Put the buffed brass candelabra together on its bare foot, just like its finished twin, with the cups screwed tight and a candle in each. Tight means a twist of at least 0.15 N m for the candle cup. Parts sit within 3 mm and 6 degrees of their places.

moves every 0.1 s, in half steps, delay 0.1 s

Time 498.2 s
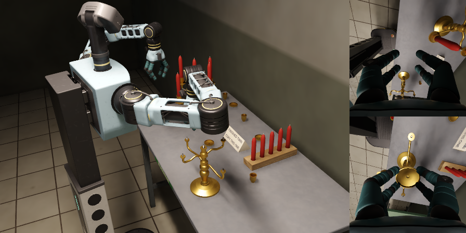C530 R513690563500600502579499561032t519477630i519525631m481525631r481476631e519640486 L469672656500600500586500552032t518524631i519476631m481476631r481524631e401629688

R532516446497504499500
R516520471
hold
hold
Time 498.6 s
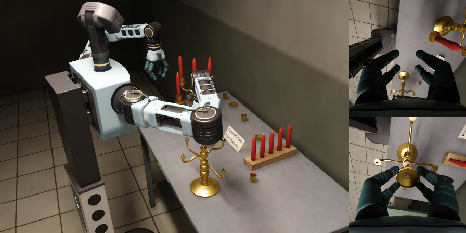C530 R517693557500600501580500560032t519477630i519525631m481525631r481476631e515641480 L469672656500600500586500552032t518524631i519476631m481476631r481524631e401629688

hold
hold
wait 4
R496498502
hold
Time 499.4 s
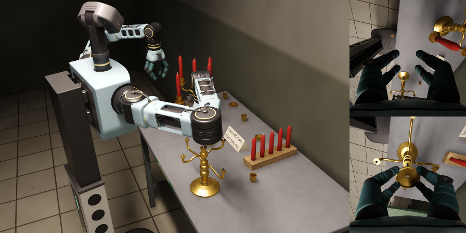C530 R517693557500600500580500560032t519477630i519525631m481525631r481476631e515641480 L469672656500600500586500552032t518524631i519476631m481476631r481524631e401629688

hold
hold
hold
R497512499
R497524499
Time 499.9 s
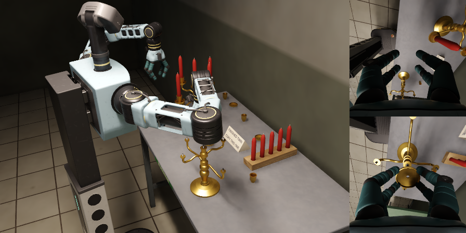C530 R517693557500600500580500560032t519477630i519525631m481525631r481476631e515641480 L469672656500600500586500552032t518524631i519476631m481476631r481524631e401629688

R496540497
R498548496i501480493m501481494r501519494
R498554496
R498552496502500499500e499508498
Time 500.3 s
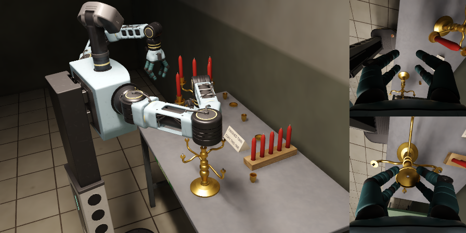C530 R517700557500600500580500560032t519477630i519525631m481525631r481476631e515643480 L469672656500600500586500552032t518524631i519476631m481476631r481524631e401629688

R496544497
R497536499
R496524502
hold
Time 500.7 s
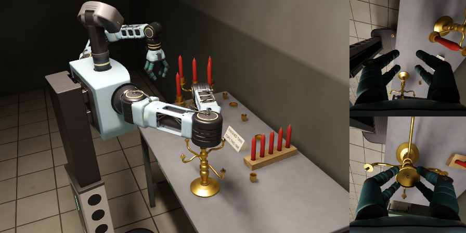C530 R517706557500600501580499560032t519477630i519524631m481525631r481476631e515644480 L469672656500600500586500552032t518524631i519476631m481476631r481524631e401629688

R496508500
R496504497
R497502495
R499500494
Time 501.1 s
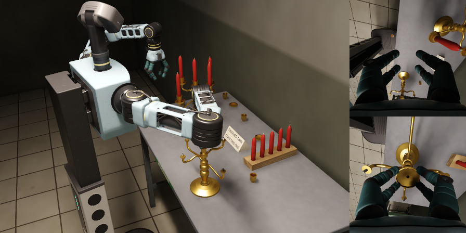C530 R516707557501600501580499560032t519477630i519524631m481525631r481476631e515644480 L469672656500600500586500552032t518524631i519476631m481476631r481524631e401629688

R501500497
R502500499
R501500502
R499502503t499511497i501480493m501481494r501519494
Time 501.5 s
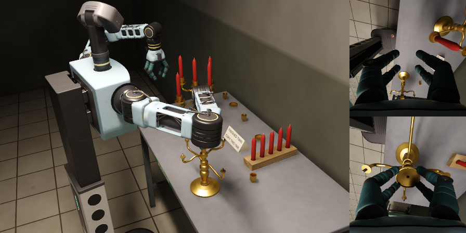C530 R517707557501600501580499560032t519477630i519524631m481525631r481476631e515644480 L469672656500600500586500552032t518524631i519476631m481476631r481524631e401629688

R496506502i501480493m501481494r501519494
R497510499i501480493m501482494r501519494
R497514499i501480493m501482494r501519494
R497516499i501480493m501481494r501519494
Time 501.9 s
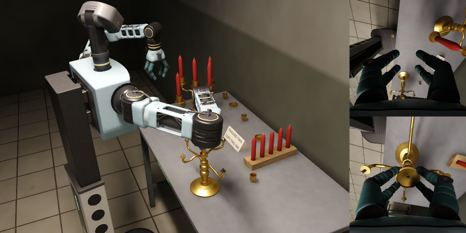C530 R517709557501600501580499560032t519476630i519524631m481525631r481476631e515645480 L469672656500600500586500552032t518524631i519476631m481476631r481524631e401629688

Ri501480493m501481494r501519494
Ri501480493m501481494r501519494
Ri501480493m501481494r501519494
Ri501480493m501481494r501519494
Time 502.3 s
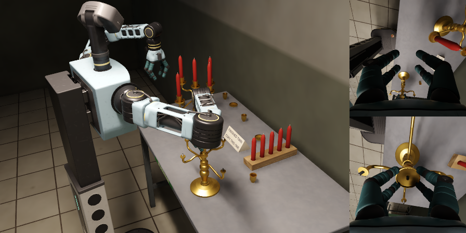C530 R517710557501600501580499560032t519476630i519524631m481525631r481476631e516645480 L469672656500600500586500552032t518524631i519476631m481476631r481524631e401629688

Ri501480493m501481494r501519494
Ri501480493m501481494r501519494
Rt499509498i501485495m501486496r501515496
Rt500503499i500495499m500495499r500505499
Rt500499500i500501500m500501500r500499500
Rt500497500i500503500m500503500r500497500
Rt500495500i500505500m500505500r500495500
Rt500492500i500507500m500507500r500493500
Rt500494500
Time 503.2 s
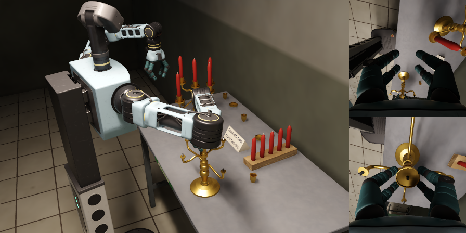C530 R517710557501600501580499560041t519472631i519529631m481529631r481471631e516645480 L469672656500600500586500552032t518524631i519476631m481476631r481524631e401629688

Rm500503500
Ri500501500
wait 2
R499480498
R502458499
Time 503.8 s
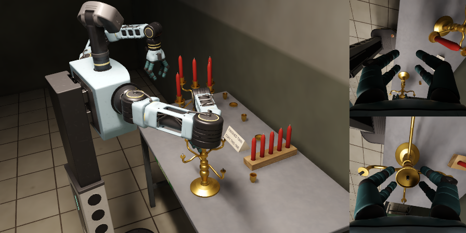C530 R517710557501600501580499560050t519467631i519533631m481533631r481467631e515645480 L469672656500600500586500552032t518524631i519476631m481476631r481524631e401629688

R519428506500494500500
R539410513500488500500
R573408524500480500500
R601418531500474500500
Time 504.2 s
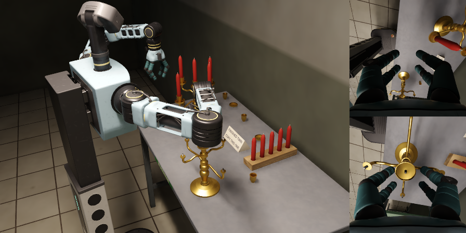C530 R520700558501600501578499562050t519467631i519533631m481533631r481467631e516642481 L469672656500600500586500552032t518524631i519476631m481476631r481524631e401629688

R625448532500470500500e528480551
R637480530500468500500
R640518519500468500500
R637550509499468498500
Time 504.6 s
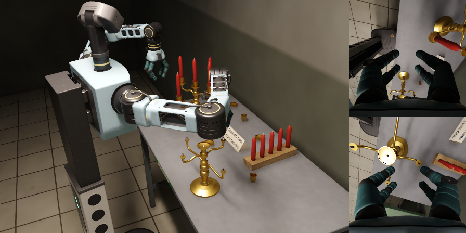C530 R539692563499600501568500573050t519467631i519533631m481533631r481467631e521640489 L469673656500600500586500552032t518524631i519476631m481476631r481524631e401629688

R625580500501468497500
R615602494500466496500
R595620491500466496500
R581634490500468496500e513540545
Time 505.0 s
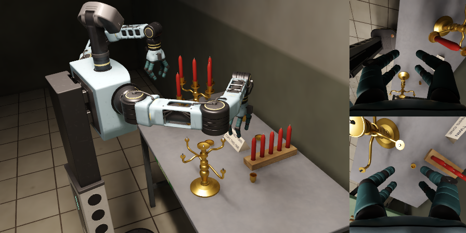C530 R558704564498600501554500584050t519467631i519533631m481533631r481467631e524645496 L469672656500600500586500552032t518524631i519476631m481476631r481524631e401629688

R561644491500468496500
R548650492500468496500
R533652493500468496500
R519650494501468497500
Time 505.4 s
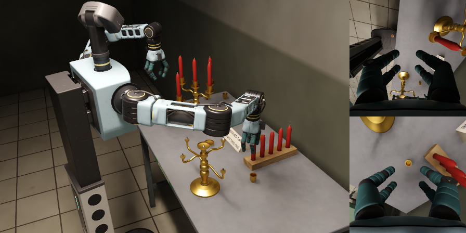C530 R568725563499600500540501592050t519467631i519533631m481533631r481467631e525652503 L469672656500600500586500552032t518524631i519476631m481476631r481524631e401629688

R511628494501474497500
R504600495501480497500
R501562497
R498534496501492497500
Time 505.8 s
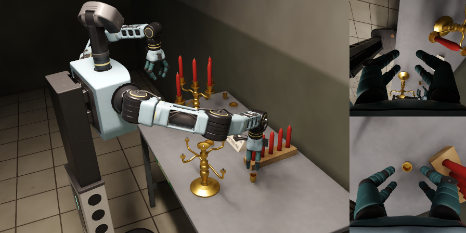C530 R571744562499600500527500596050t519467631i519533631m481533631r481467631e524660509 L469672656500600500586500552032t518524631i519476631m481476631r481524631e401629688

hold
R497504499
hold
hold
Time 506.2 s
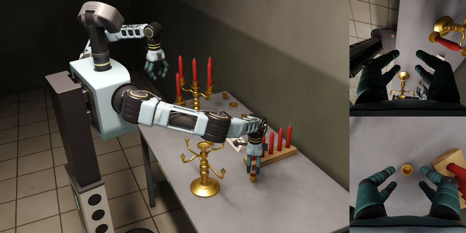C530 R571747562500600500524500597050t519467631i519533631m481533631r481467631e524661509 L469672656500600500586500552032t518524631i519476631m481476631r481524631e401629688

hold
R497514499t500505500i500494500m500494500r500506500
R496532497499502498500t500501500i500498500m500498500r500502500
R496552497t500505500i500491499m500491499r500509499
R495562496t500504500i500495500m500495500r500505500
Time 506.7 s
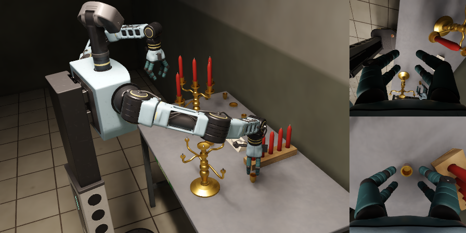C530 R570751562500600500525500597043t519470631i519529631m481529631r481471631e524663510 L469672656500600500586500552032t518524631i519476631m481476631r481524631e401629688

R496560497i500495500m500495500r500505500
R496550497t500504500i500496500m500496500r500504500
R497532499t500504500
Rt500504500
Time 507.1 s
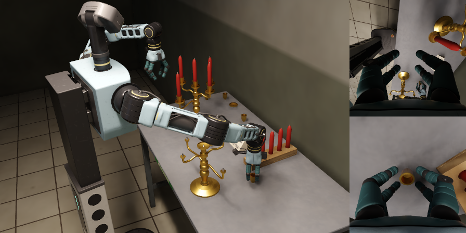C530 R570759562500600500525500597032t519475631i519523631m481523631r481476631e523667514 L469672656500600500586500552032t518524631i519476631m481476631r481524631e401629688

Rt500503500i500493499m500493499r500506499
Ri500499500m500499500r500501500
Rt500504499i500493498m500493498r500507498
Rt500500501i500502501m500502501r500499501
Rt500503501i500497501m500497501r500503501
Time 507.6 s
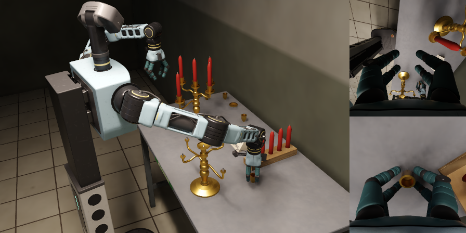C530 R570760562500600500525500597024t519479631i519519630m481519630r481481630e523668514 L469672656500600500586500552032t518524631i519476631m481476631r481524631e401629688

R499498498t500503501i500498501m500497501r500502501
Rt500505500i500496500r500504500e502494508
Rt500506500i500495500m500495500r500505500
Rt500506500i500495500m500495500
Rt500505500i500495500m500495500r500504500
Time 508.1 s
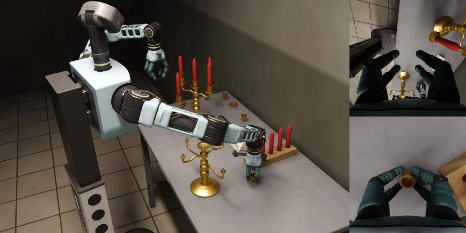C530 R570760562500600500525500597013t519485631i519514631m481515631r481485631e523667515 L469672656500600500586500552032t518524631i519476631m481476631r481524631e401629688

Rt500506500i500495500m500495500r500504500
Rt500506500i500495500m500495500r500505500
Rt500501500i500495500m500500499r500499500
Ri500495500m500501500
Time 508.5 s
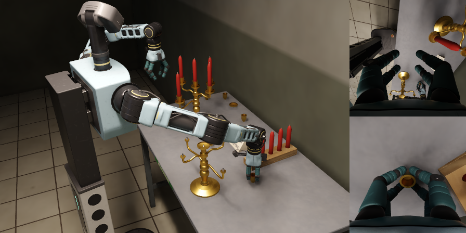C530 R570760562500600500525500597002t519491632i519510631m481510632r481488631e523667515 L469672656500600500586500552032t518524631i519476631m481476631r481524631e401629688

Rt499504498i500496498m500495498r500504498
Rt499510496i500491495m500488495r500513495
R497496499t500512495i500489493m500485493r500517493
R497480499500498500500i500488494m500486494r500514494
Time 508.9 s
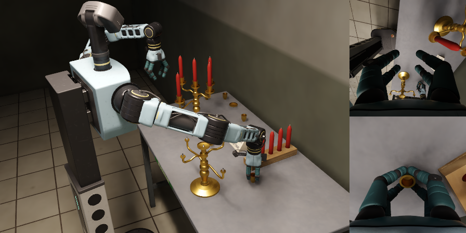C530 R570760562500600500525500597000t519493631i519507631m481509630r481490630e523667515 L469672656500600500586500552032t518524631i519476631m481476631r481524631e401629688

R497460499500492500500i500487494m500486494
R497426499500474500500r500512494
R495396498500454500500
R490372499500436500500t499509496i500486493m500485493r500514494
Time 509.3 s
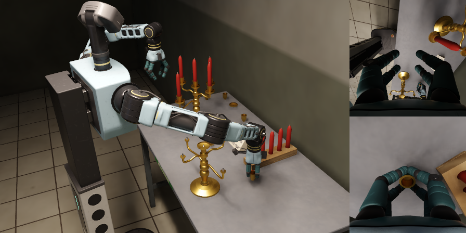C530 R570754562500600500519500598000t520495630i519507630m481507630r481491630e524662510 L469673656500600500586500552032t518524631i519476631m481476631r481524631e401629688

R486358499500424500500t499510495i500484492m500483492r500516493
R478354498500418500500t499511495i500483491m500483491r500517492e503436452
R473352497498414501500e500436454
R461354496498414501500e496440455
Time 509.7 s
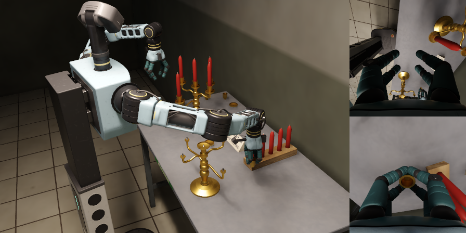C530 R568733562501600500481500598000t520495630i519506630m481507630r481492630e524653502 L469672656500600500586500552032t518524631i519476631m481476631r481524631e401629688

R450360493499412503500e493444454
R432368492499412503500 Le500498500
R415380490499412503500
R398394490498412501500
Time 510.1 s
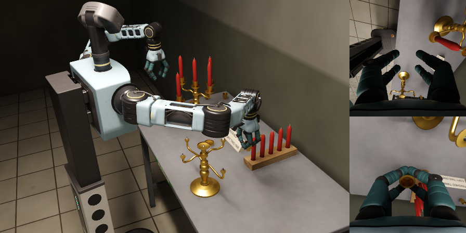C530 R561712561501600501439500579000t520495630i519506630m481507630r481492630e523644493 L469673656500600500586500552032t518524631i519476631m481476631r481524631e401629688

R384408488498412501500
R377416488498412501500
R372422488499412503500
R370426487499412503500
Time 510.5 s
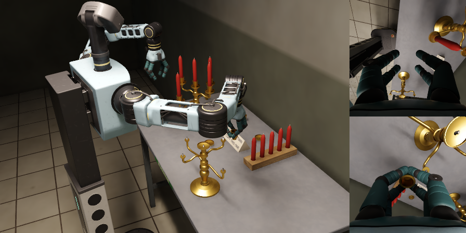C530 R544698560501600501410501544000t520495630i519506630m481507630r481492630e519640486 L469672656500600500586500552032t518524631i519476631m481476631r481524631e401629688

R370432487498414501500
R379450487498422501500
R393472488496432502500
R420500492497444504500
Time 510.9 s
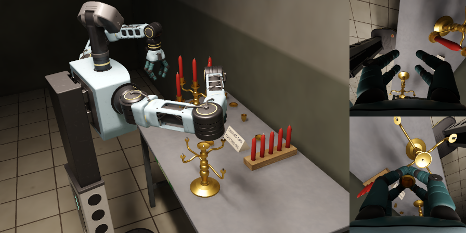C530 R525688558502600501400502502000t520495630i519506630m481507630r481492630e516638481 L469672656500600500586500552032t518524631i519476631m481476631r481524631e401629688

R449520494497458504500
R473522497499472503500
hold
hold
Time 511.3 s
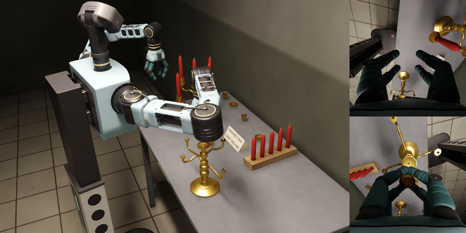C530 R517690557501600500402501480000t520495630i519506630m481507630r481492630e516639481 L469672656500600500586500552032t518524631i519476631m481476631r481524631e401629688

hold
hold
hold
hold
R496512497500490500500
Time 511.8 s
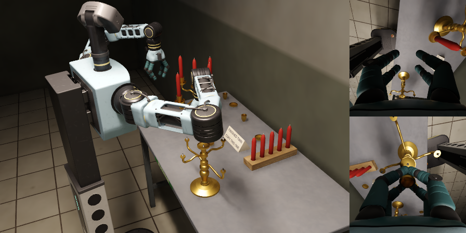C530 R517691557500600500402500479000t520495630i519507630m481507630r481492630e516639481 L469672656500600500586500552032t518524631i519476631m481476631r481524631e401629688

R496524497501480502500
R497540495501468502500
R497550495501464502500
R497552495501472502500
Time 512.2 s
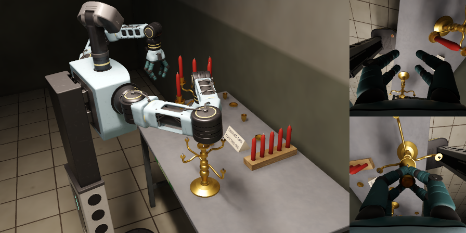C530 R517696557499600500406499466000t520495630i519506630m481507630r481492630e515641480 L469672656500600500586500552032t518524631i519476631m481476631r481524631e401629688

R498548496
R498532496502492499500
R496518497
hold
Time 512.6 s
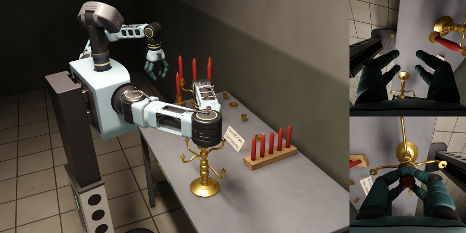C530 R517702556499600500409499459000t520495630i519506630m481507630r481492630e515643480 L469672656500600500586500552032t518524631i519476631m481476631r481524631e401629688

hold
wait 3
R500500500499500498500
R501502502
R501508502
